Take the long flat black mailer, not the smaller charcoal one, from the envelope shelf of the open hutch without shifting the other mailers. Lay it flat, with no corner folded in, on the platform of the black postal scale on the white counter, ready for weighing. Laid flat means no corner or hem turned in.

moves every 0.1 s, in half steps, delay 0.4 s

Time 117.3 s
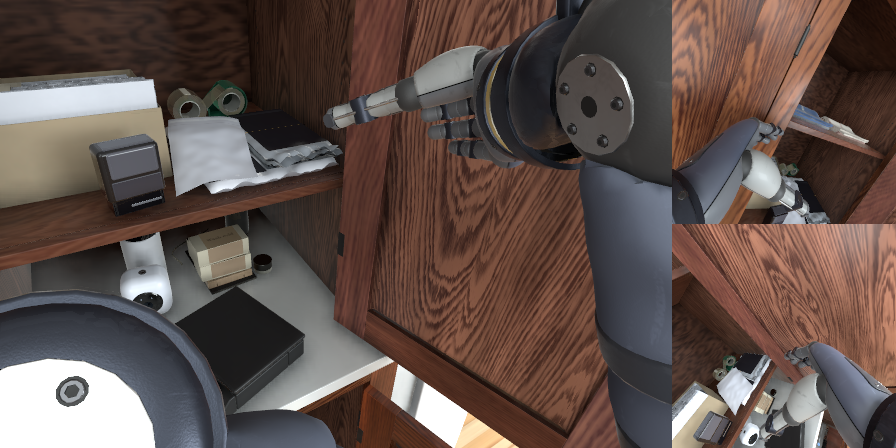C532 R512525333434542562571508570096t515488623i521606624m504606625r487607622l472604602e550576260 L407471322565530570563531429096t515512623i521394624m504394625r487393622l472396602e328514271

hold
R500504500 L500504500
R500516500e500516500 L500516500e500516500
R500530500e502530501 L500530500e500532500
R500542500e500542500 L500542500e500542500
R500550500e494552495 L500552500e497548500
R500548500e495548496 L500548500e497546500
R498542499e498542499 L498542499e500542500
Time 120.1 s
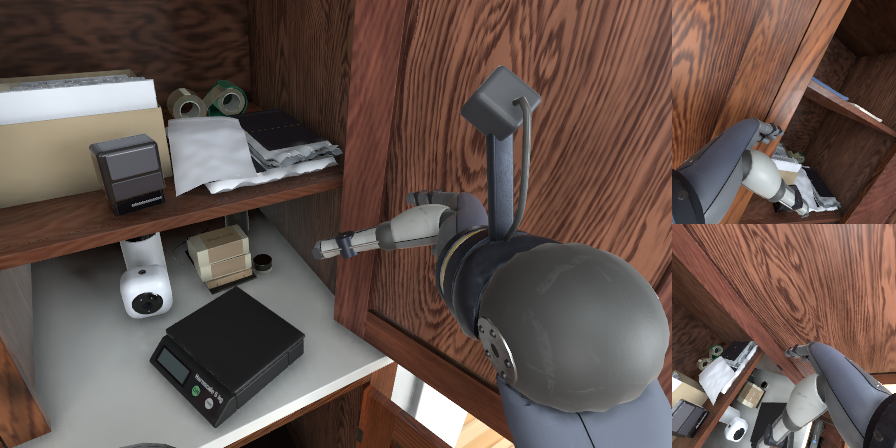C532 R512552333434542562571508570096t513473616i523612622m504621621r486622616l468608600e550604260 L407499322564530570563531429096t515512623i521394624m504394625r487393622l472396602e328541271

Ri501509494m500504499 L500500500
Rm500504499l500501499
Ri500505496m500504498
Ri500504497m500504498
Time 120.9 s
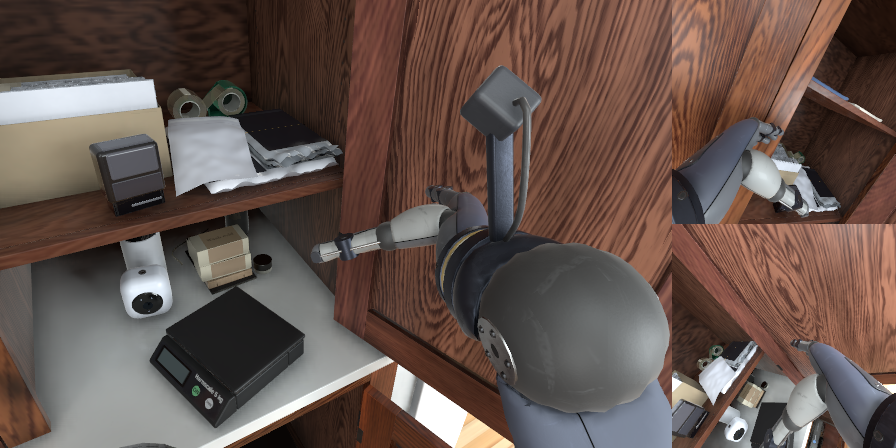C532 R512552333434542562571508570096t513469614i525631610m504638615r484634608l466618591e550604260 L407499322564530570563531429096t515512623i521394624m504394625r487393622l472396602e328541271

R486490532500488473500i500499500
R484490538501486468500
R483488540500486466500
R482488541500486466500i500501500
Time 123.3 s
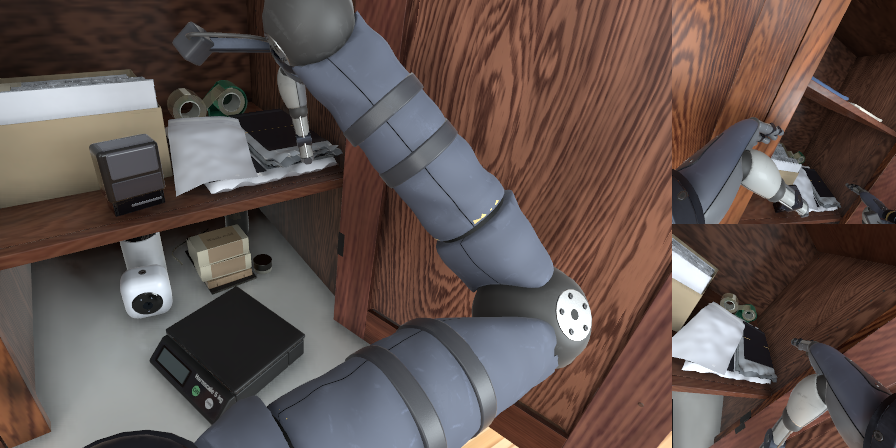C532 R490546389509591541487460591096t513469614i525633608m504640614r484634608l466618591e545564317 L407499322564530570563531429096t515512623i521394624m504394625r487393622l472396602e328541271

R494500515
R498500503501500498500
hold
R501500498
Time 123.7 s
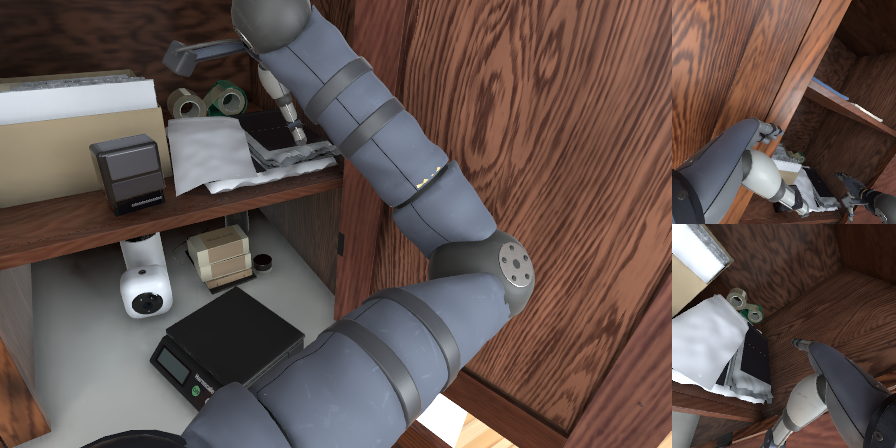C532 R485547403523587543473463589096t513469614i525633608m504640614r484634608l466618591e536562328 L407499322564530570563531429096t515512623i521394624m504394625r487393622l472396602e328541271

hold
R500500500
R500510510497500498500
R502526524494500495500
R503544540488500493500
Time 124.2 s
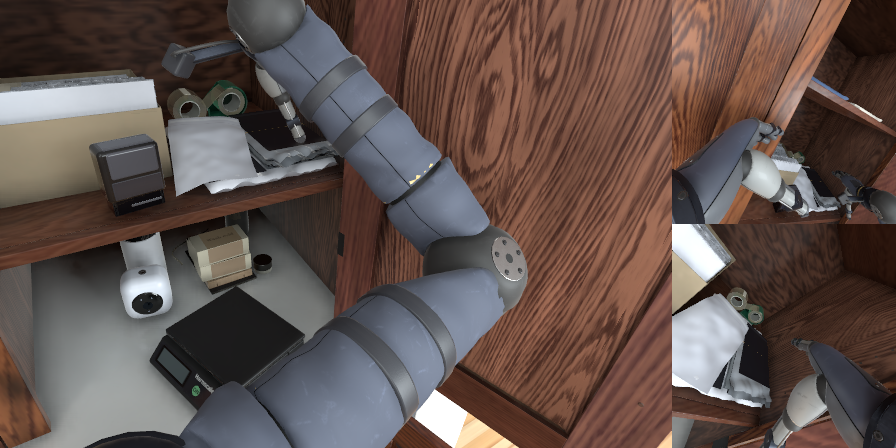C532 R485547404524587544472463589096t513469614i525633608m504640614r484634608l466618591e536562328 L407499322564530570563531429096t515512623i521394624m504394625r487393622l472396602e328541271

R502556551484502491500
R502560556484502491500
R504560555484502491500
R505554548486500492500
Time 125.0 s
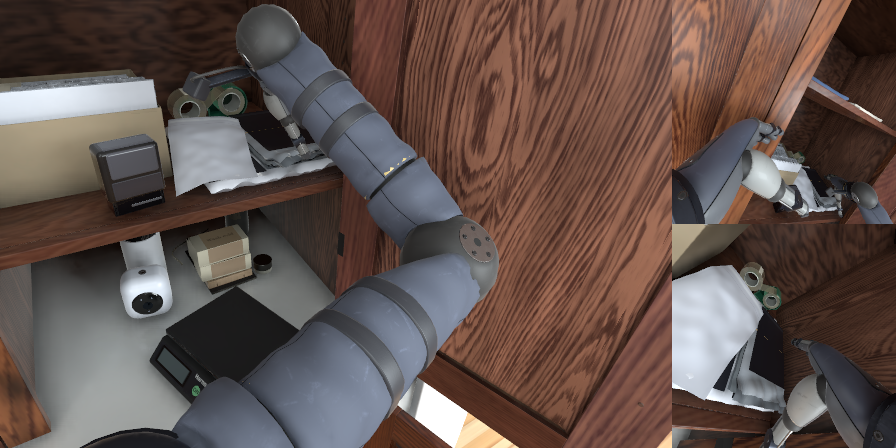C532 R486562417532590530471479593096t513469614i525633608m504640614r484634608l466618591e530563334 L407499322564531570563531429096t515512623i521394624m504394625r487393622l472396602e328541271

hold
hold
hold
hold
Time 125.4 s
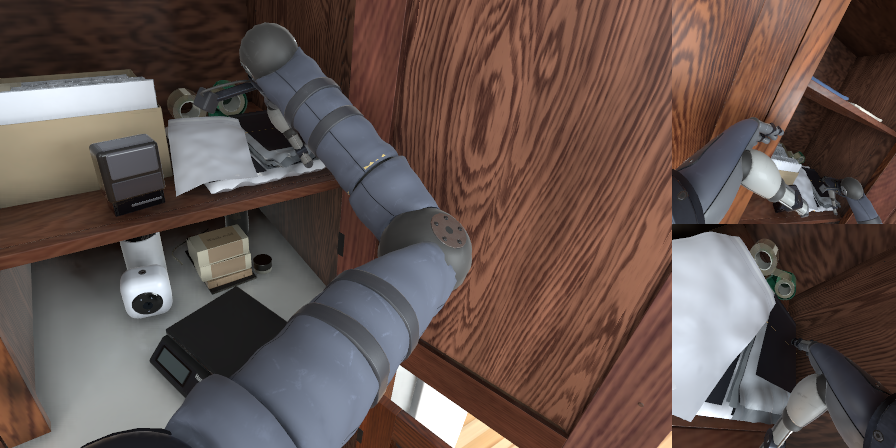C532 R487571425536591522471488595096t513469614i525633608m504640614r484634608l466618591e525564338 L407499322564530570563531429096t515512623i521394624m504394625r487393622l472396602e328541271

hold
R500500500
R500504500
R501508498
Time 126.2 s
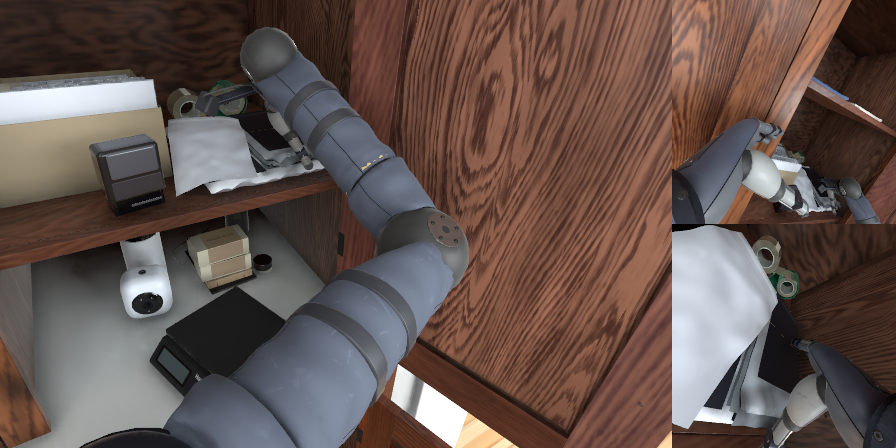C532 R487572425536591522471489595096t513469614i525633608m504640614r484634608l466618591e525564338 L407499322564530570563531429096t515512623i521394624m504394625r487393622l472396602e328541271

R500510500
R500510500t500498499
R499512502t499495496
R500498503t498494495i501499500
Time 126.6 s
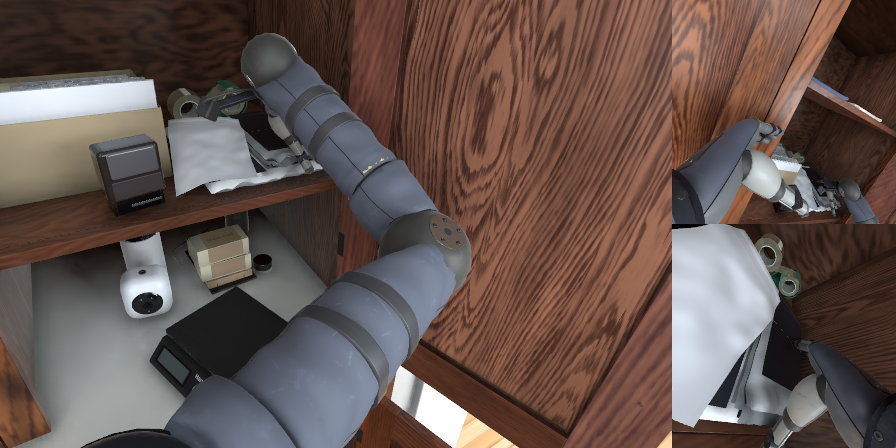C532 R487574425536591522471489595096t513469614i525633608m504640614r484634608l466618591e526565338 L407499322564530570563531429096t515512623i521394624m504394625r487393622l472396602e328541271

Rt499495496i502501499
Rt499499499
R500502500t501500501
Rt502501501i500501499
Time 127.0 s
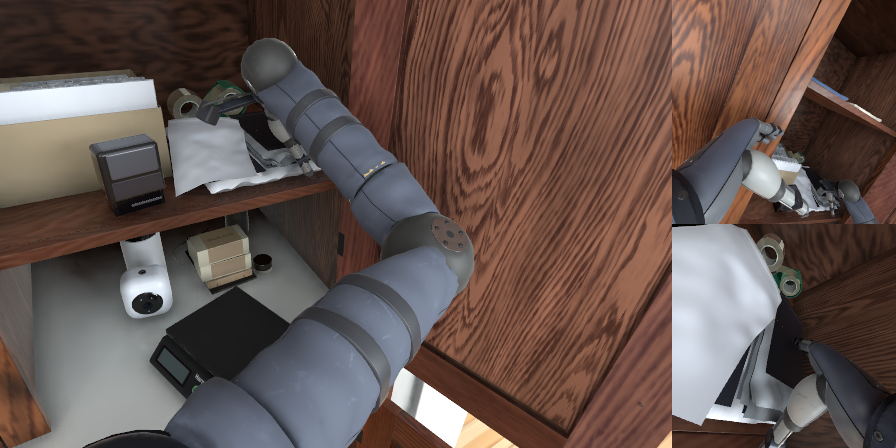C532 R487574425536591522471488595096t512469613i524634607m504640614r484634608l466618591e526565337 L407499321564530570563532429096t515512623i521394624m504394625r487393622l472396602e328541271

Rt501502502
Rt499501501
R501502496t500501501
R503502492t498499499
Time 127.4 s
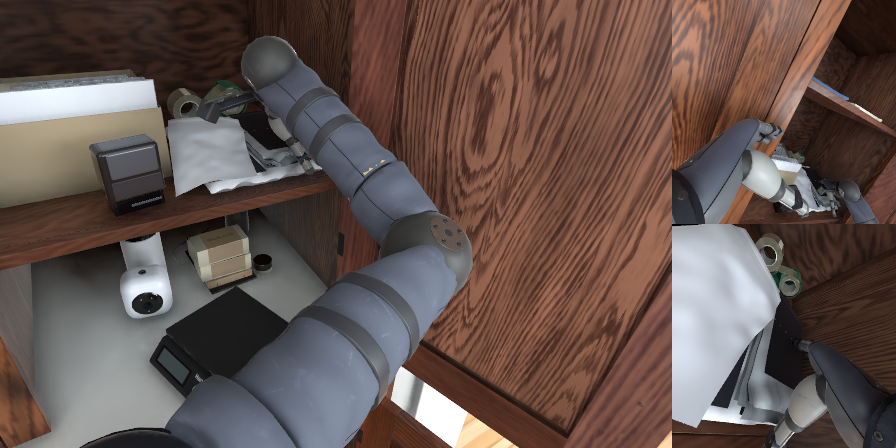C532 R487574425536591522471489595096t512469614i525634607m504640614r484634608l466618591e526565337 L407499322564530570563531429096t515512623i521394624m504394625r487393622l472396602e328541271

R506504492t498496497
R505504494t500496498
R502502497t502498499i502502499
R501502498498502499500t503498499i503504496
Ri502501499
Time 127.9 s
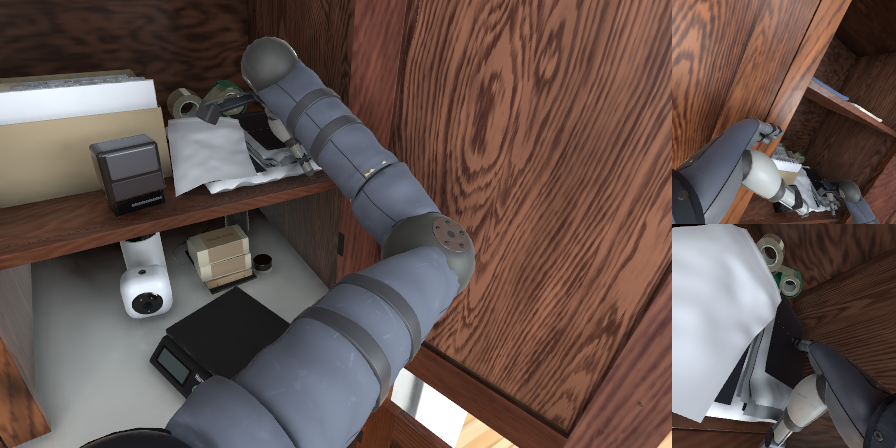C532 R487574424536591522471488595096t512472616i524634607m504640614r484634608l466618591e527565337 L407499322564530570563531429096t515512623i521394624m504394625r487393622l472396602e328541271

Ri500496503
hold
R501500498
R502502497i500497503
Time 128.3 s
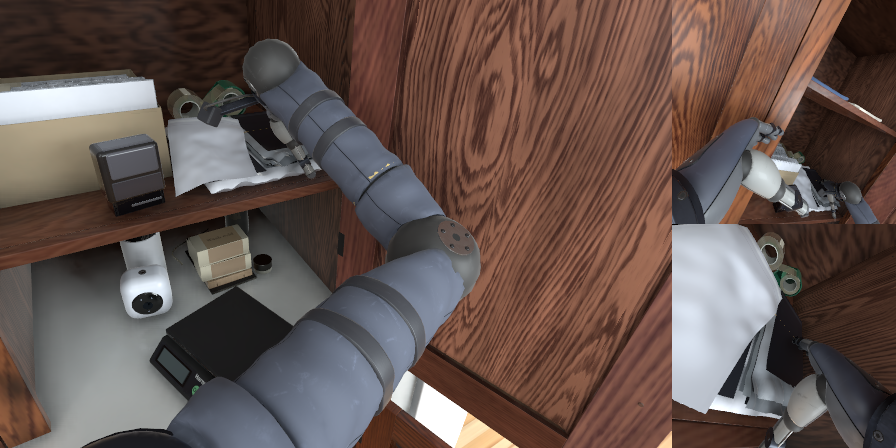C532 R488575423536591522471489595096t512471615i525637605m504640614r484634608l466618591e528565336 L407499322564530570563531429096t515512623i521394624m504394625r487393622l472396602e328541271

R504502491
R508502486
R510502480i501494505
R512502477i502492506
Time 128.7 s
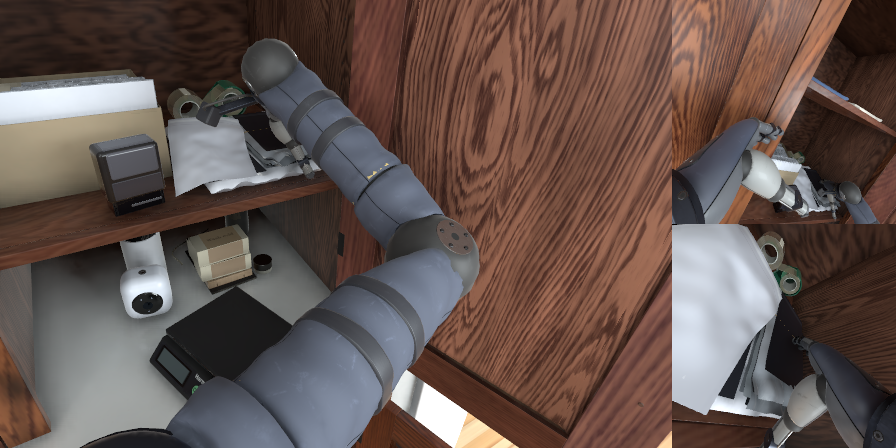C532 R488575423537590522471488595096t513469614i524635606m504640614r484634608l466618591e528565336 L407499322564530570563531429096t515512623i521394624m504394625r487393622l472396602e328541271

R513502472498502499500i503490508
R513502472i504490507
R513504472497502500500i504492506
R513506472
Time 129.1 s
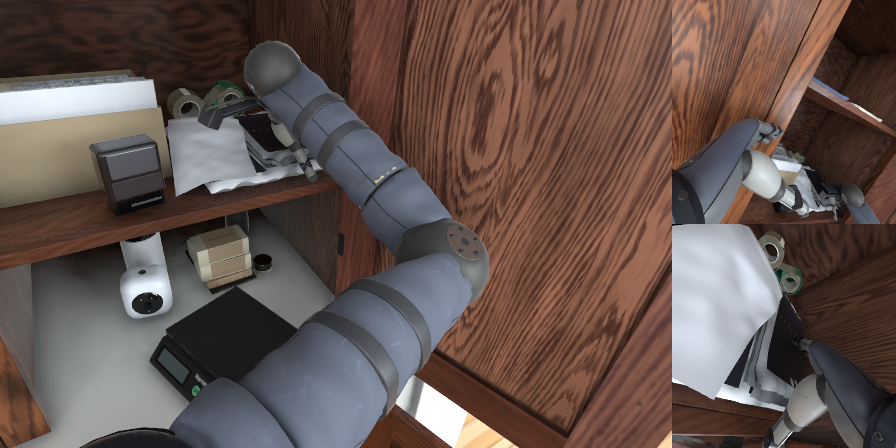C532 R490575420536590522471488595096t513469614i524635607m504640614r484634608l466618591e531565333 L407499322565530570563531429096t515512623i521394624m504394625r487393622l472396602e328541271

R513508475i502496503
R512506477497502498500i501498502
R510506480i500499501
R508506486i499499501
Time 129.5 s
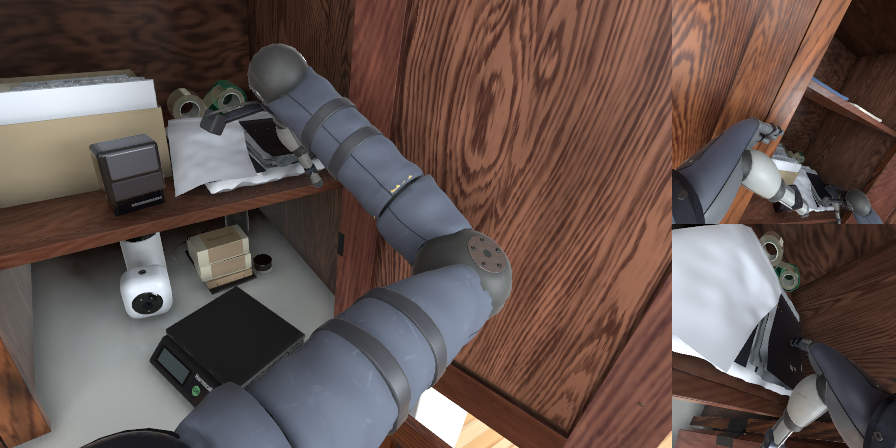C532 R492574414536590523473487595096t513469614i526631610m504640614r484634608l466618591e536566329 L407499321565530570563531429096t515512623i521394624m504394625r487393622l472396602e328541271

R505500494496500499500i498500500
R502492497i498504496
R500478500i500504496
R500460500i501501498
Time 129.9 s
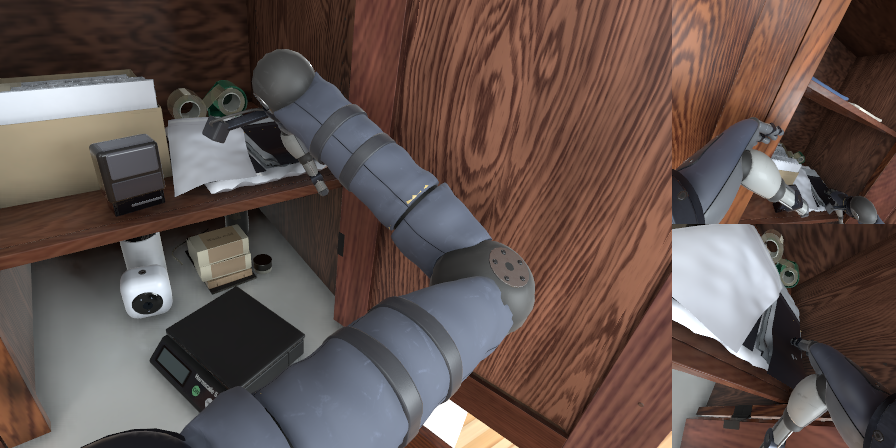C532 R494574409537590523474487596096t513469614i525633608m504640614r484634608l466618591e539566326 L407499322565530570563531429096t515512623i521394624m504394625r487393622l472396602e328541271

R498462499
R498480499
R500494500
hold
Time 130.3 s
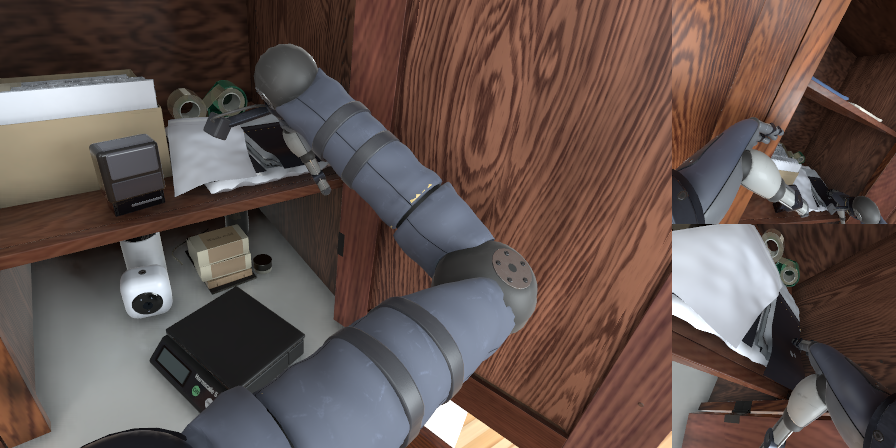C532 R495571408537591521474489596096t513469614i524634607m504640614r484634608l466618591e537565327 L407499322564531570563531429096t515512623i521394624m504394625r487393622l472396602e328541271

hold
R500500500508496503500t502527511i497467516m500458512r503465514l507481514
R499500502514494508500t502530511i497463516m500455512r503461514l507478515
R500502500521490513500m500463507
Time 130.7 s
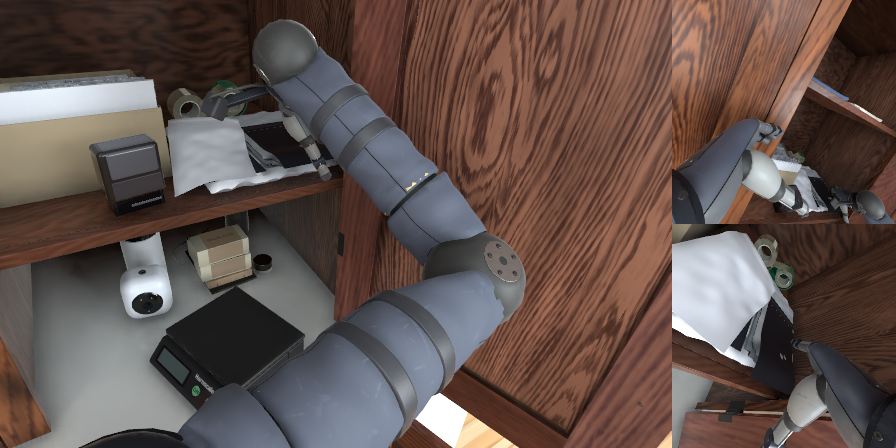C532 R495567408537591521474489596096t513469614i524632609m504640614r484634608l466618591e536565328 L407499322564530570563531429096t515512623i521394624m504394625r487393622l472396602e328541271

R500502500527488514500t501516502i499488501r501484501
R502502501528488516500i499490499m500489499r500488500l500495503
R500504503528486516500i500488500m500488500r500488500l500488503
R500504503530486517500i500487500m500488500r500488500l500480503
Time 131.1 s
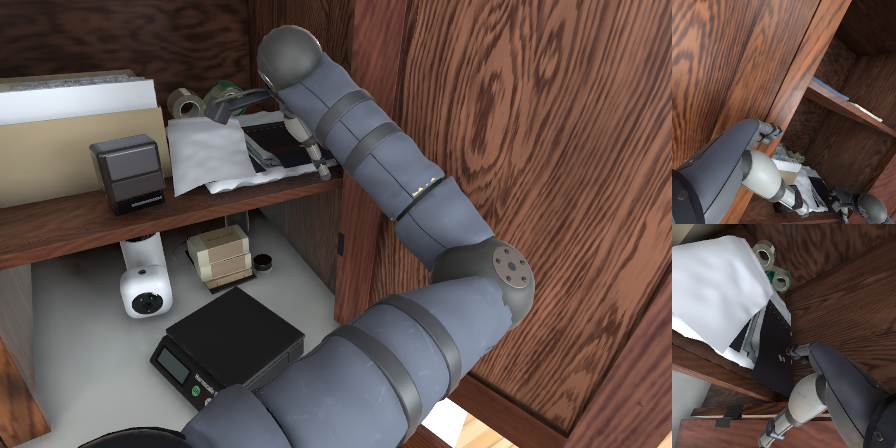C532 R495567409534590526472483594096t514487622i522606624m504607625r487606620l471604602e538565326 L407499322564530570563531429096t515512623i521394624m504394625r487393622l472396602e328541271

R500502503530486517500t500503498i500487500m500488500r500488500l500484501
R500502503528486516500t500510500i500488500m500488500r500488500l500488500
R500504503528486516500t500512500i500488500m500488500r500489500l500496500
R500504503525488513500t500512500i500495500m500493500r500495500l500495500
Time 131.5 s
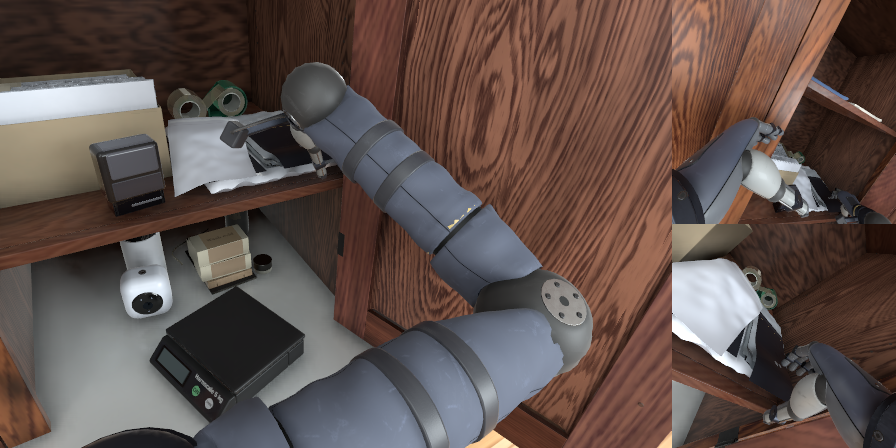C532 R494568410521586547466461586068t515505626i521587625m504588625r487586622l472592608e547566315 L407499322565531570563531429096t515512623i521394624m504394625r487393622l472396602e328541271

R500504503521490513500t500511500i500495500m500495500r500496500l500496500e512508474
R499502502516492509500t500511500m500497500
R499502502511494505500t500502500i500496500
Rt500502500i500499500
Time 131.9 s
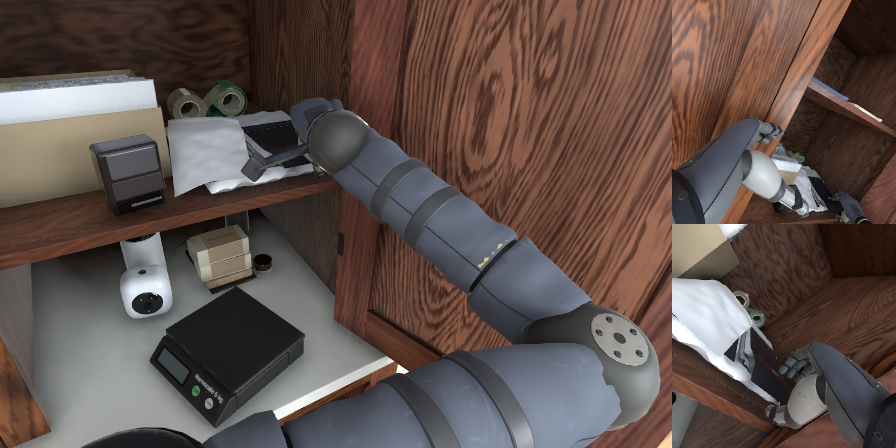C532 R494568411503573568464437569042t515514625i521570625m504572625r487570622l472573609e553565302 L407499322565530570563531429096t515512623i521394624m504394625r487393622l472396602e328541271

R501500498502500501500t500502500i500499500m500499500
R501498498t500508498i500497499m500498499
Rt500502500i500500499m500499500
Rt500501500i500502500m500501500
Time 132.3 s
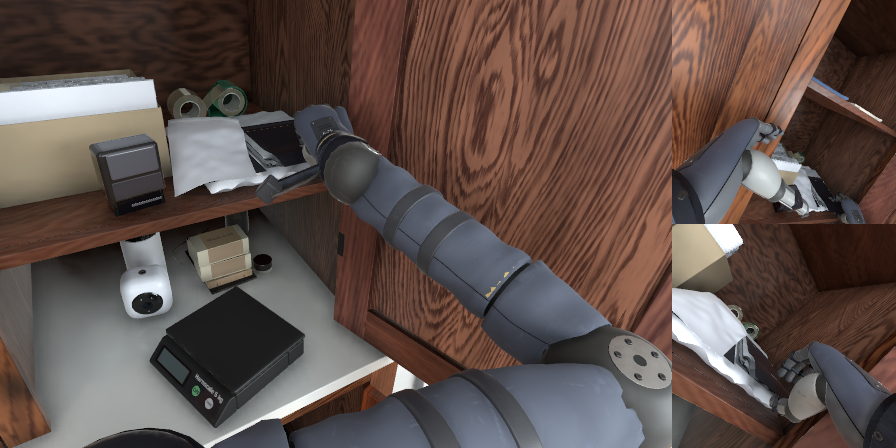C532 R493568412495566575464429560029t515524625i521567625m504568625r487568622l472570609e554566299 L407499322564531570563531429096t515512623i521394624m504394625r487393622l472396602e328541271

Ri500503501
Rt504503501i501497500m500497500l500505500
Ri501495499m500497501
Rt504504501i501495499
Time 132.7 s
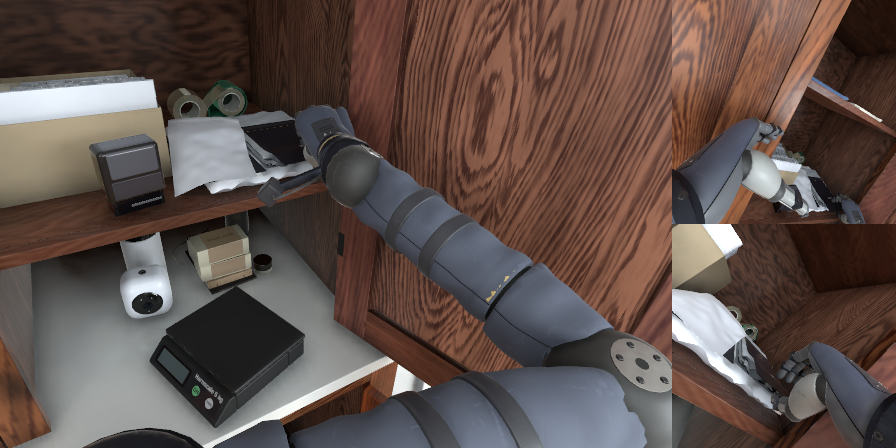C532 R493568412495565576464428560022t515528624i521564625m504566625r487568622l472570609e554566299 L407499322564530570563531429096t515512623i521394624m504394625r487393622l472396602e328541271

Rt503506500i500495499m500498500
Rt502507499i500495498
Rt501508499i499495498
Rt501508499i499495498
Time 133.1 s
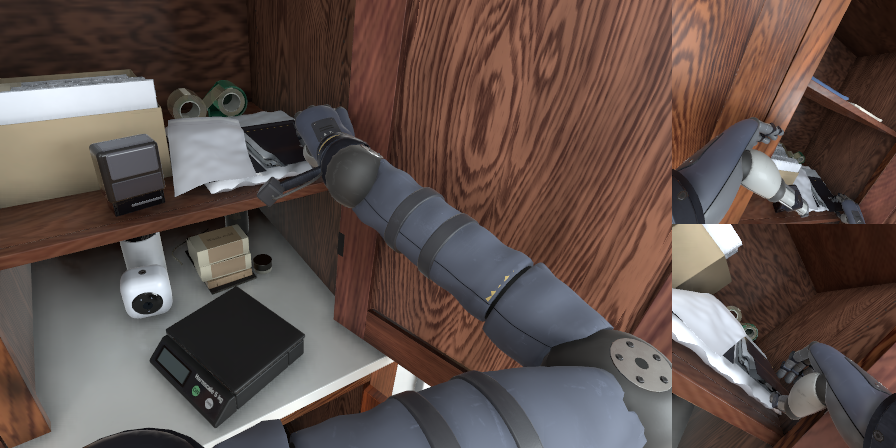C532 R493568412495565576464428560021t518529625i522564625m504565625r487568622l472573609e554566299 L407499322564530570563531429096t515512623i521394624m504394625r487393622l472396602e328541271

Rt501507499
Ri500496499
Ri500497499
Ri500496499
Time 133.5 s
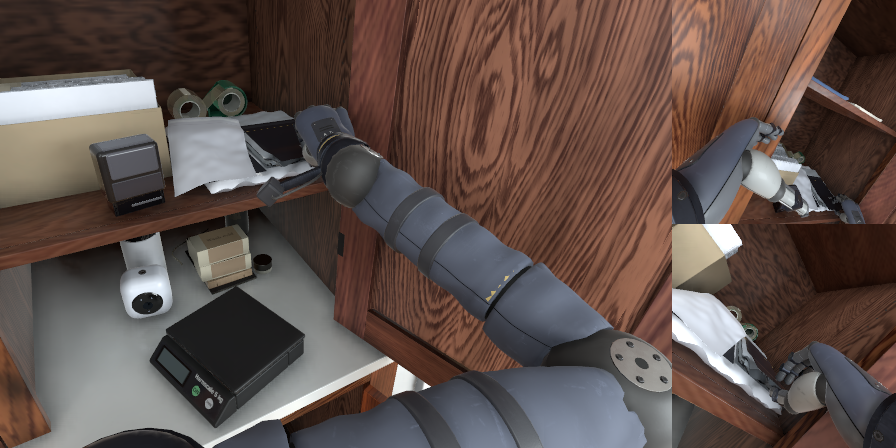C532 R493568412495565576464428560010t521536625i522558623m504563625r487568622l472575609e554566299 L407499322564530570563531429096t515512623i521394624m504394625r487393622l472396602e328541271

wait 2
Ri500496499
R500488500
R499468502497500500500i499495498
R497446500494502498500
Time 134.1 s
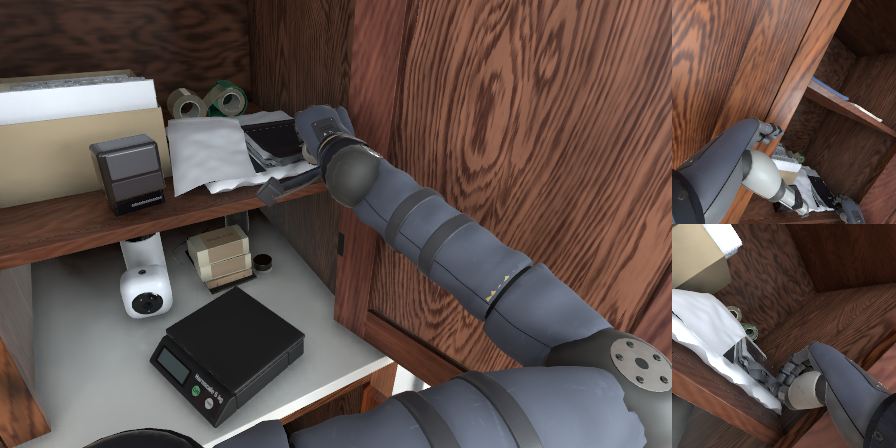C532 R493568412495565576464428560004t521540624i521554622m504563625r487568622l472575609e554566299 L407499322564530570563531429096t515512623i521394624m504394625r487393622l472396602e328541271

R496428499494504495500i499495498
R492420497494504495500
R489420495491506496500
R489426487492508497500i500495498
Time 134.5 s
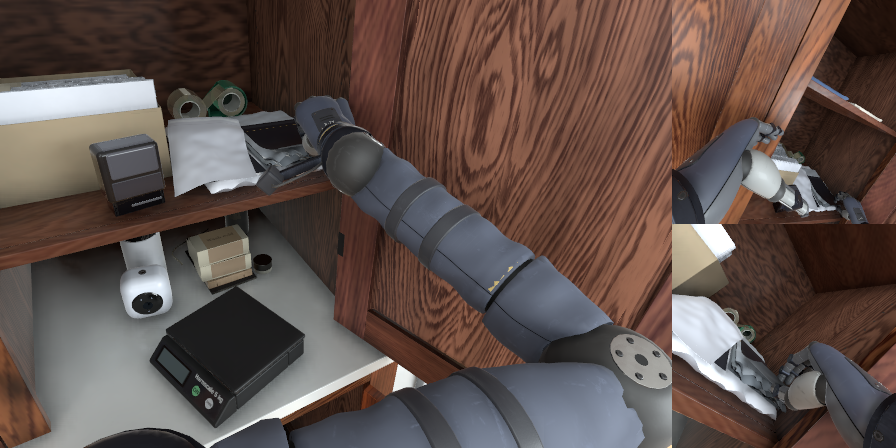C532 R493564412495566575465429561004t521540624i521554622m504563625r487568622l472575609e554566300 L407499322564531570563531429096t515512623i521394624m504394625r487393622l472396602e328541271

R489436475495510496500
R489448467498510499500
R490462466500508500500
R495478476500506500500
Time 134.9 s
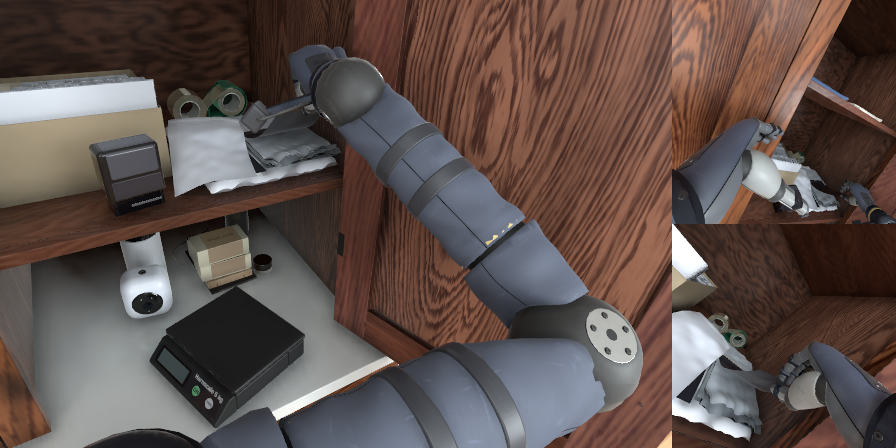C532 R492547411500571570465434567004t521539624i521553622m504563625r487568622l472575609e550565308 L407499322564530570563531429096t515512623i521394624m504394625r487393622l472396602e328541271

R497492490
hold
hold
R500500500
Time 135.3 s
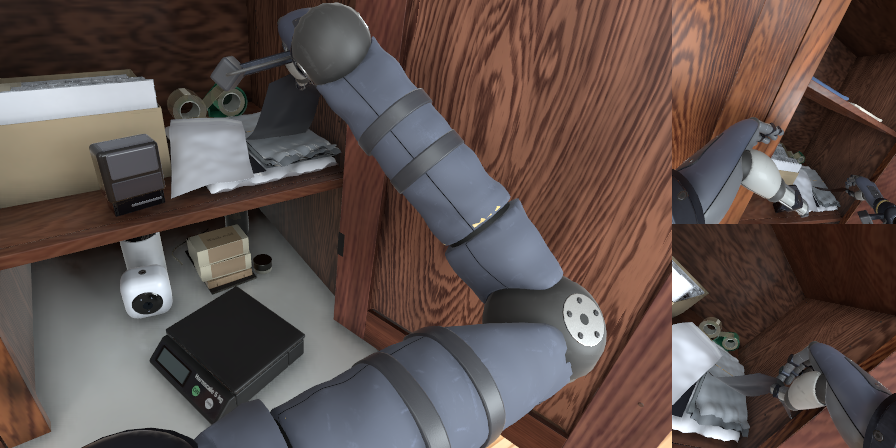C532 R490536404506572569469435570004t521539625i521553622m504563625r487568622l472575609e547565314 L407499322564530570563531429096t515512623i521394624m504394625r487393622l472396602e328541271

hold
hold
hold
hold
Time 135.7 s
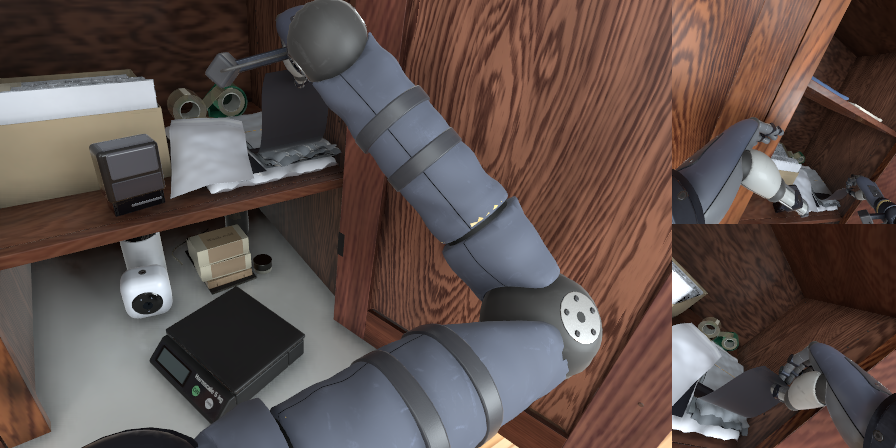C532 R490536404506572569469436570004t521539625i521553622m504563625r487568622l472575609e547565315 L407499322564531570563531429096t515512623i521394624m504394625r487393622l472396602e328541271

hold
hold
hold
hold
hold
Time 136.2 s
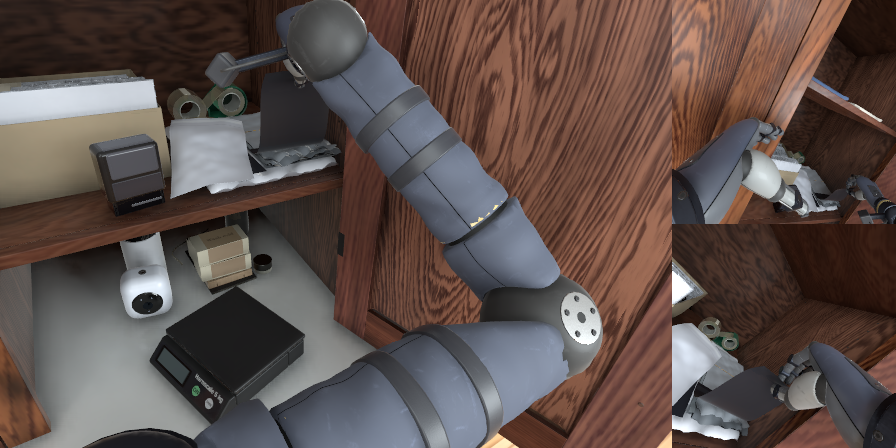C532 R490536404506572569469436570004t522539625i521553622m504563625r487568622l472575609e547565315 L407499322564530570563531429096t515512623i521394624m504394625r487393622l472396602e328541271

hold
hold
hold
hold
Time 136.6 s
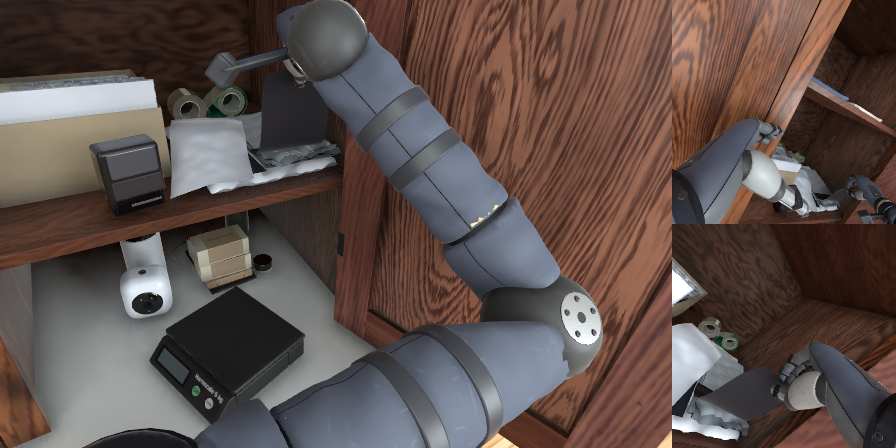C532 R490536404506572569469436570004t522539625i521553622m504563625r487568622l472575609e547565315 L407499322564530570563531429096t515512623i521394624m504394625r487393622l472396602e328541271

hold
hold
hold
hold
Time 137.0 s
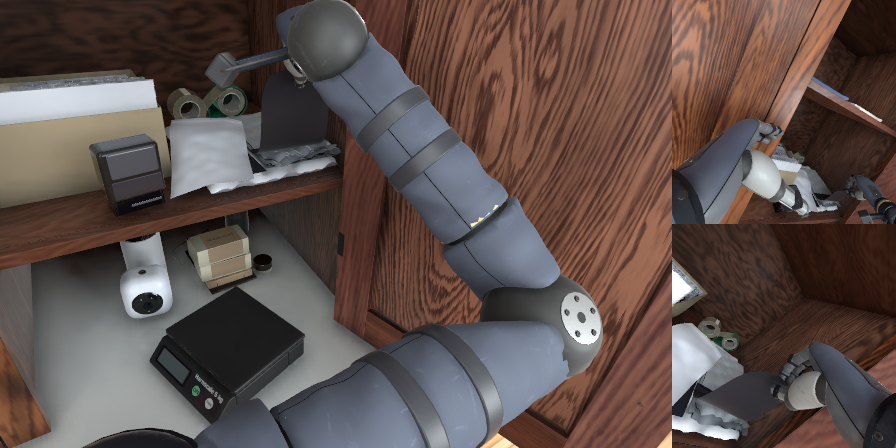C532 R490536404506572569469436570004t522539625i521553622m504563625r487568622l472575609e547565315 L407499322564530570563531429096t515512623i521394624m504394625r487393622l472396602e328541271

hold
hold
hold
hold
hold
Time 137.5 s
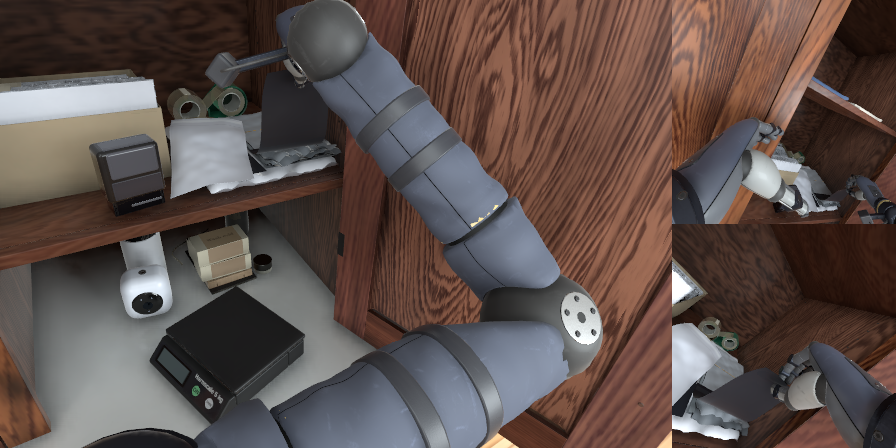C532 R490536404506572569469436570004t522539625i521553622m504563625r487568622l472575609e547565315 L407499322564530570563531429096t515512623i521394624m504394625r487393622l472396602e328541271

hold
hold
hold
hold
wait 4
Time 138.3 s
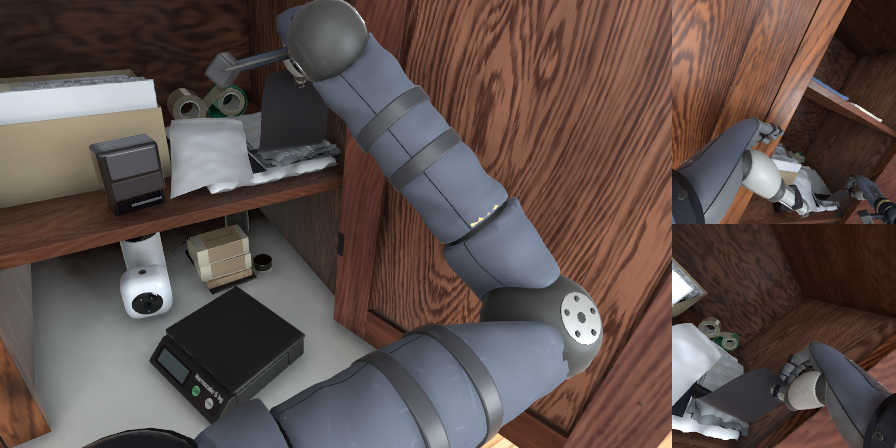C532 R490536404506572569469436570004t522539625i521553622m504563625r487568622l472575609e547565315 L407499322564530570563531429096t515512623i521394624m504394625r487393622l472396602e328541271

hold
hold
hold
hold
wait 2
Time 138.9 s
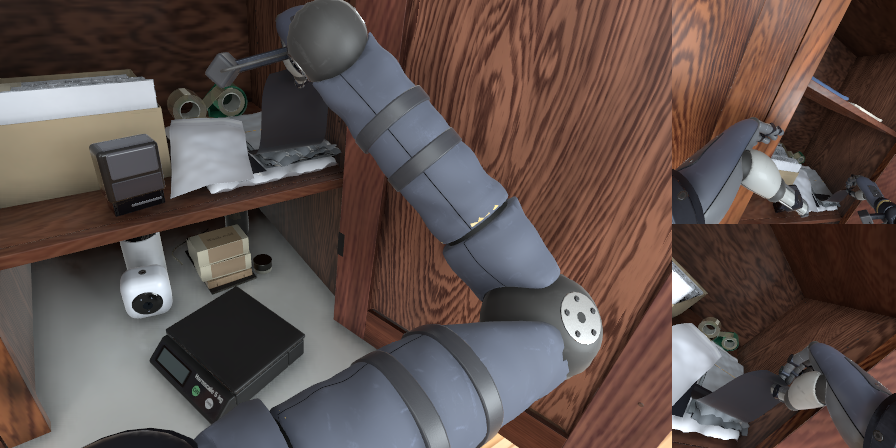C532 R490536404506572569469436570004t522539625i521553622m504563625r487568622l472575609e547565315 L407499322564530570563531429096t515512623i521394624m504394625r487393622l472396602e328541271

hold
hold
hold
hold
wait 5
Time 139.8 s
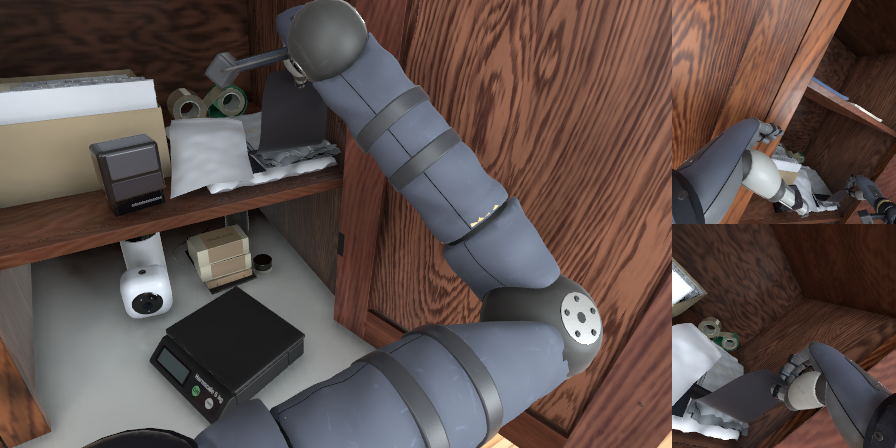C532 R490536404506572569469436570004t522539625i521553622m504563625r487568622l472575609e547565315 L407499322564530570563531429096t515512623i521394624m504394625r487393622l472396602e328541271

hold
Ri499495498
hold
hold
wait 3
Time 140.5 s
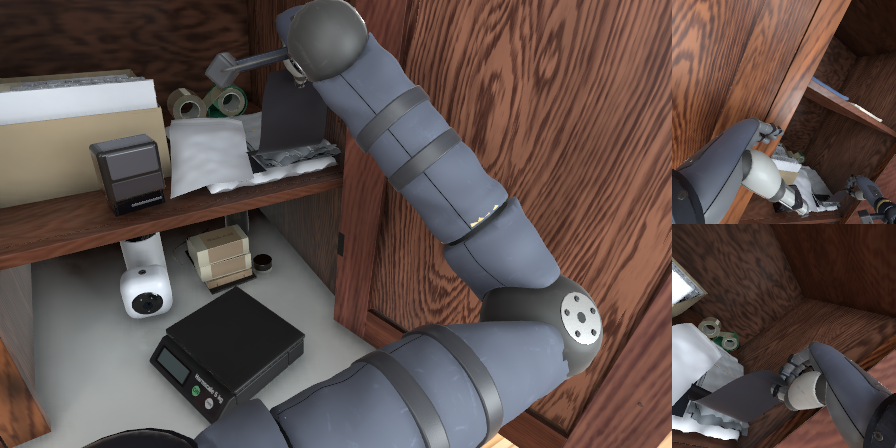C532 R490536404506572569469436570004t521539625i521552622m504563625r487568622l472575609e547565315 L407499322564530570563531429096t515512623i521394624m504394625r487393622l472396602e328541271

hold
hold
hold
hold
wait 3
